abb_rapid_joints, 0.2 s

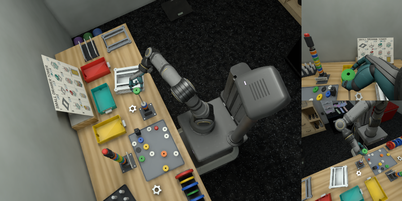R joints 24 17 -55 104 68 88 -58, 326 -273 1103, 28 65 -71, 92 -40 0, 20, tips 13 17 105, 12 61 105, 6 38 53. Torso joints 556. Base. Camera 290 330 2268, -1 -40 -92, -91 38 -16
MoveAbsJ [24.3,17.1,-55.2,104.4,68.5,87.6,-58.3], vmax, fine, tool0;
g_MoveTo 20.2;
Set_thumb [12.8,16.9,104.6];
Set_index [12.4,61.5,105.2];
Set_middle [5.7,38.0,52.8];
Set_torso [556.2];
Set_base [0.0,0.0,0.0];

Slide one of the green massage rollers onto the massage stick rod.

MoveAbsJ [24.8,17.9,-54.8,105.4,69.1,87.3,-59.9], vmax, fine, tool0;
g_MoveTo 4.8;
Set_thumb [13.7,29.4,102.4];
Set_index [14.5,50.3,103.2];
Set_middle [5.7,38.0,52.7];
Set_base [0.2,0.1,0.0];
